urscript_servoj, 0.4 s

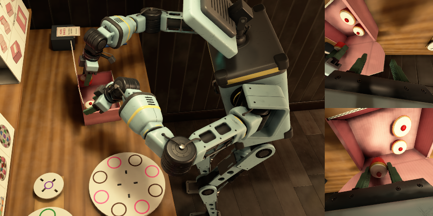R joints 108 15 -76 64 72 -87 35, 660 -93 1015, 26 5 -96, -20 98 0, 46. L joints 114 38 -86 103 63 -63 48, 617 113 1077, 63 -27 -73, 39 92 0, 66. Torso joints 449. Base. Camera 479 1030 2092, -10 -66 -74, -100 6 7
servoj([1.8791, 0.2608, -1.3347, 1.1137, 1.2527, -1.5158, 0.6176]) # right
rq_move(148) # right
servoj([1.9981, 0.6664, -1.5084, 1.7996, 1.0920, -1.1044, 0.8433]) # left
rq_move(102) # left
set_torso([0.449])
set_base([0.000, 0.000, 0.0000])

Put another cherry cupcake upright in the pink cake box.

servoj([1.8598, 0.2648, -1.3381, 1.1180, 1.2400, -1.4971, 0.6199]) # right
rq_move(150) # right
set_base([0.000, 0.000, -0.0002])
